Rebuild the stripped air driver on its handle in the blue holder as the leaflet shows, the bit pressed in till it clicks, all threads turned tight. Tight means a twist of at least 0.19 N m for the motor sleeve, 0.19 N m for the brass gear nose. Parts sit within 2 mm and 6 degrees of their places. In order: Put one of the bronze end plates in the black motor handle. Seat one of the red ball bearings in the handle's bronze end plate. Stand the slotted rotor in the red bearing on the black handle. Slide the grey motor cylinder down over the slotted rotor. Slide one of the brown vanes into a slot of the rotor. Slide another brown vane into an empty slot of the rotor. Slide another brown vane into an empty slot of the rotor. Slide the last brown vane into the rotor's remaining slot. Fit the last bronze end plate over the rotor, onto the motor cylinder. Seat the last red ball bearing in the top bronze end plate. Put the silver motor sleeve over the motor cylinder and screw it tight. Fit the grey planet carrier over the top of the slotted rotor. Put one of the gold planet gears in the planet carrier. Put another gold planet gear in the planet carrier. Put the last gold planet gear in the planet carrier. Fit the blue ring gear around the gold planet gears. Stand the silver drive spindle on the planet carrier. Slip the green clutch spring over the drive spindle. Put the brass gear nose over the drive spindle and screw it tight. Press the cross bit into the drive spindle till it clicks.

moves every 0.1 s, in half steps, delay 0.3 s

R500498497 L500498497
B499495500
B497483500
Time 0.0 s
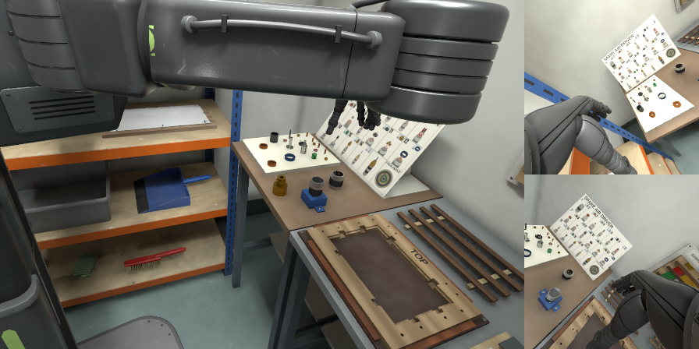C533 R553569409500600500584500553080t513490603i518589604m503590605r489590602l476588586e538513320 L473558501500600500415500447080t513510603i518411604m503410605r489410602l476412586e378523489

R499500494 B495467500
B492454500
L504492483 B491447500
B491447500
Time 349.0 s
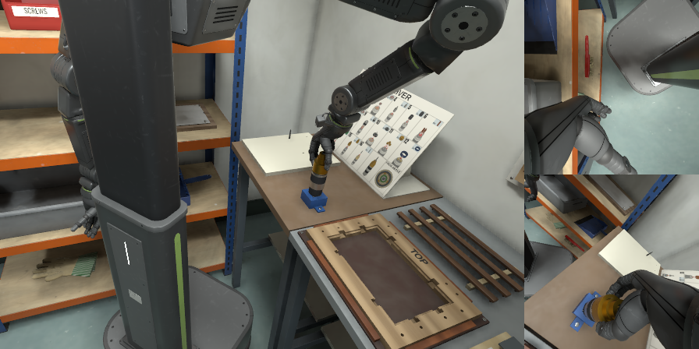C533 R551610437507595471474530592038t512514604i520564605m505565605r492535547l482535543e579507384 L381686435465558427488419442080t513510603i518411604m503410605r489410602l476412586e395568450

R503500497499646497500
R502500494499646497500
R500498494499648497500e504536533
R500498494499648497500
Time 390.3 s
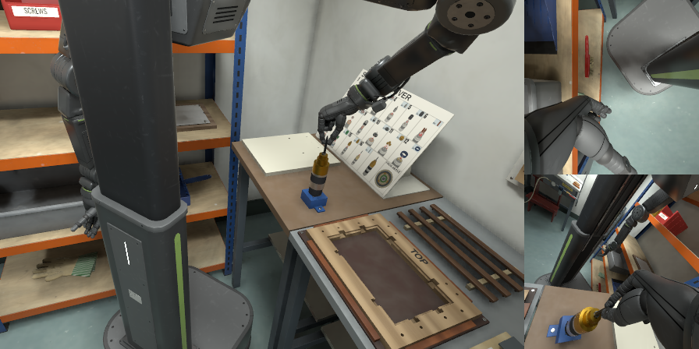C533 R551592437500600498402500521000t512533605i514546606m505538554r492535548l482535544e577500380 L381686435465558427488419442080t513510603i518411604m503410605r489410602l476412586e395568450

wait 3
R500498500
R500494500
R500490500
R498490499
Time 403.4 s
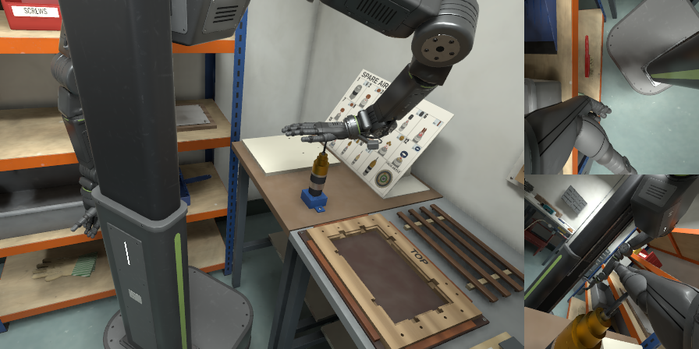C533 R542605441453588500412453502025t546588562i523621581m504629586r485621582l467603572e581517401 L381686435465558427488419442080t513510603i518411604m503410605r489410602l476412586e395568450

Rt501499501
hold
Rt502499500
hold
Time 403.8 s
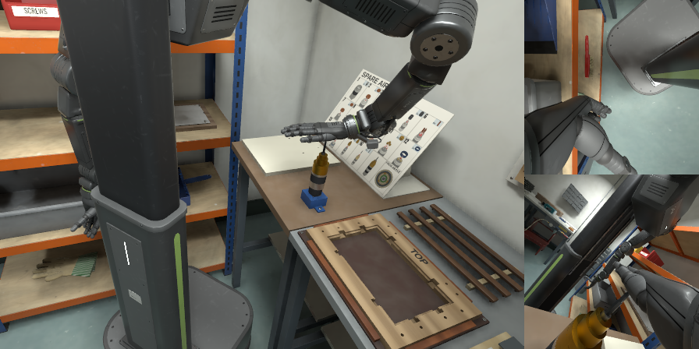C533 R542605441455589500411455502024t546588563i523621581m504629586r485621582l467603572e581517402 L381686435465558427488420442080t513510603i518411604m503410605r489410602l476412586e395568450

R498510499
R500502500
R500490500
R500476500503500505500
R503462497501502496500t499500500
R506454494502506482500
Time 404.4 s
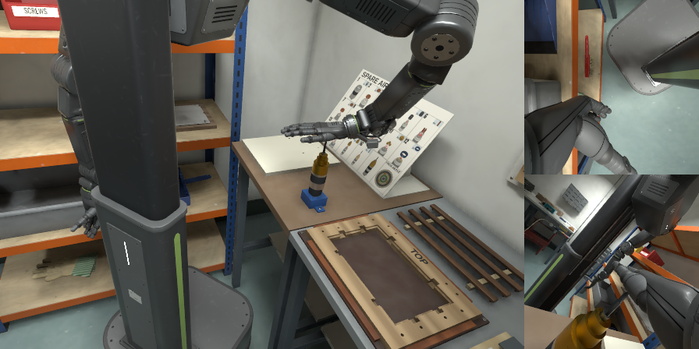C533 R542605441455589500411455502025t547587562i523621581m504629586r485621582l467603572e582517401 L381686435465558427488419442080t513510603i518411604m503410605r489410602l476412586e395568450

R511452491499510470500
R516454490499512464500
R518454489498512461500
R520456490498512461500
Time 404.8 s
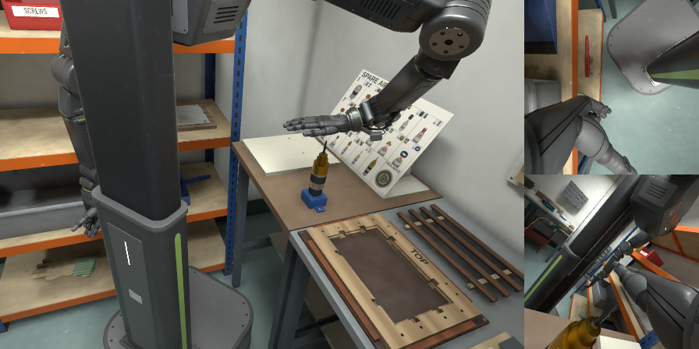C533 R543599440460592501409460503025t547587562i523621581m504629586r485621582l467603572e582513397 L381686435465558427488419442080t513510603i518411604m503410605r489410602l476412586e395568450

R519460491497512463500
R517466493496510467500
R514472494496508472500
R512478495497506478500
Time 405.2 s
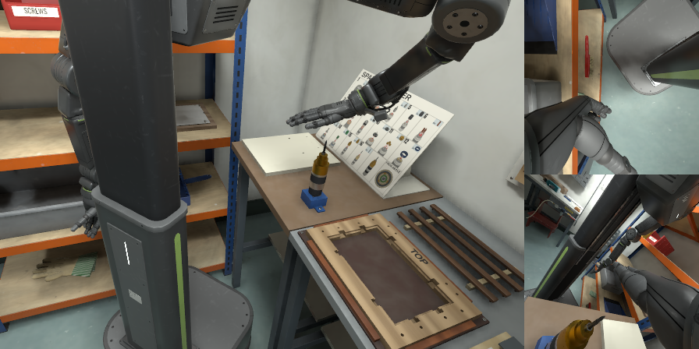C533 R547592438482598502402481510025t547587562i523621581m504629586r485621582l467603572e580504386 L381686435465558427488419442080t513510603i518411604m503410605r489410602l476412586e395568450

R509484499499504485500
hold
hold
hold
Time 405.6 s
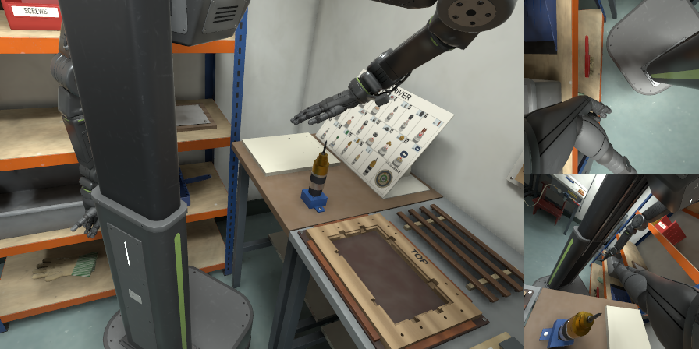C533 R551587437498600500401498515025t547587562i523621581m504629586r485621582l467603572e577499379 L381686435465558427488419442080t513510603i518411604m503410605r489410602l476412586e395568450

hold
Rt503499501i500498502m500499501
Rt516484510i497492509m500481514r500493507l500499501
Rt518460525i493481516m499442518r502463519l502482513
Rt499437537i491474519m501416491r505426505l509447512
Rt463425533i493477514m502433465r506424468l514434487
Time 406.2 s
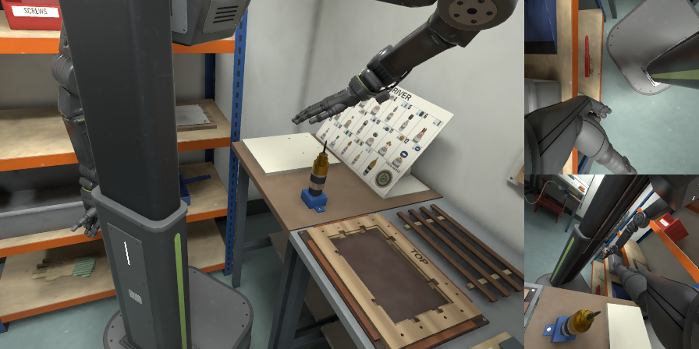C533 R551587437500600500401500516025t547587563i522620582m504629586r485621582l467603572e576498378 L381686435465558427488419442080t513510603i518411604m503410605r489410602l476412586e395568450

Rt451439517i497486507m503468460r504453458l512452465
Rt465463503l509482470
Rt485483497l504498487
Rt493494498m500499498r500500495l501500495
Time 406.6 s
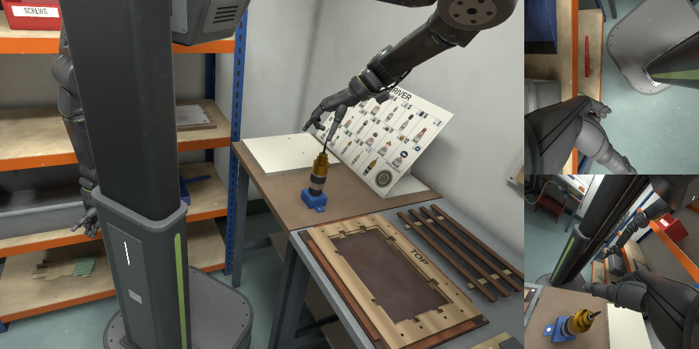C533 R551587437500600500401500516031t552526600i513595601m504544585r490547588l473550583e576498378 L381686435465558427488419442080t513510603i518411604m503410605r489410602l476412586e395568450

R498502499t495507501i500495502
R498506499t496514501i500489502
R498510499t498515501i500489501
R497512501t499511500i500489500
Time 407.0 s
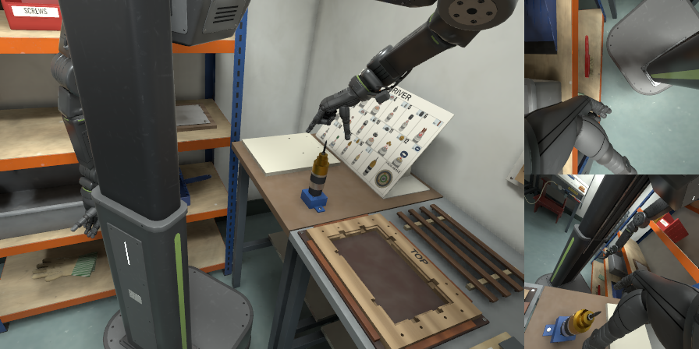C533 R551587437500600500401500516060t517490603i513589604m505537563r492533558l482532552e576498378 L381686435465558427488419442080t513510603i518411604m503410605r489410602l476412586e395568450

R499514502t500510500i500490500
R499514502t500512500i500489500
R500516500t500511500i500489500
R498516499t500509500i500489500
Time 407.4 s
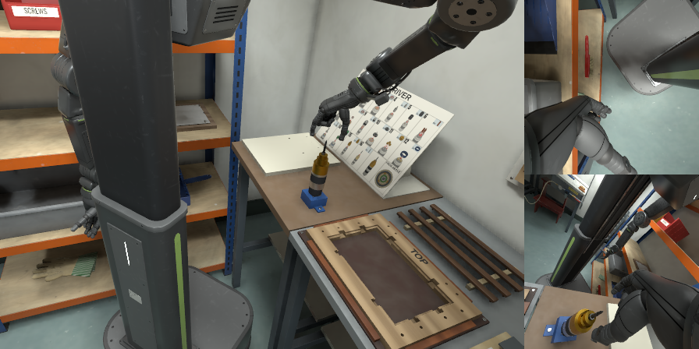C533 R551588437500600500401500516038t513505605i513576606m505536562r492534556l482532550e577499379 L381686435465558427488419442080t513510603i518411604m503410605r489410602l476412586e395568450

R497516501t500505500i500495500
R497516501t500503499i500493499m500500499r500500499l500500499
R497514501t500501500i500497500m500501500l500501500
R497514501t500501500i500498500m500501500
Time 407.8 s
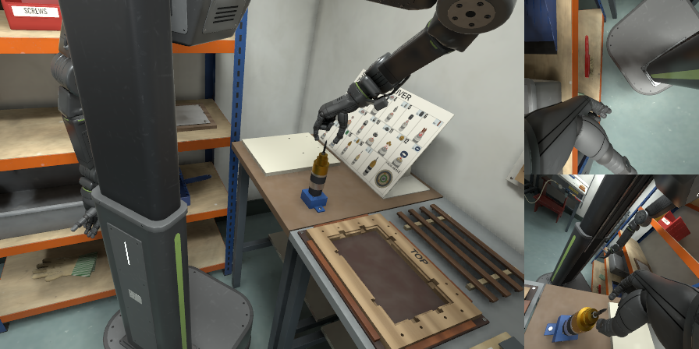C533 R551591437500600500401500516019t513518605i513562606m505536562r492534556l482532550e577500380 L381686435465558427488419442080t513510603i518411604m503410605r489410602l476412586e395568450

R497512501498500499500t500506499i500495499m500500499r500500499l500500499
R497510501t500501500i500498500m500500501r500500501l500499500
R498508499t500505499i500495499m500499500r500501500l500500499
Rt500499500i500501500m500500501r500500501l500500501
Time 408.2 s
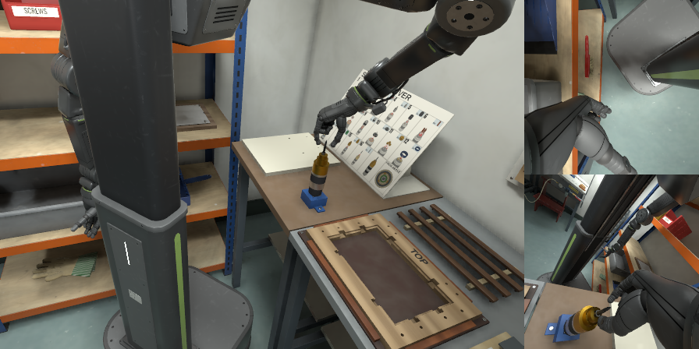C533 R551594437500600500401500516014t513521605i513558606m505537562r492534555l482533550e578501382 L381686435465558427488419442080t513510603i518411604m503410605r489410602l476412586e395568450

hold
hold
hold
Rt500502500i500499500
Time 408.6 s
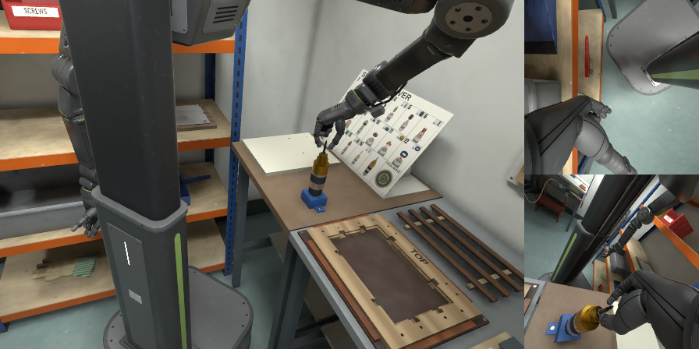C533 R551595437500600499401500516007t513525604i513554605m505536562r492534555l482533549e578502383 L381686435465558427488419442080t513510603i518411604m503410605r489410602l476412586e395568450

Rt500504500i500497500
hold
Rt500504500i500497500
Rt500503500i500496500
Rt500503500
Rt500503500i500496500
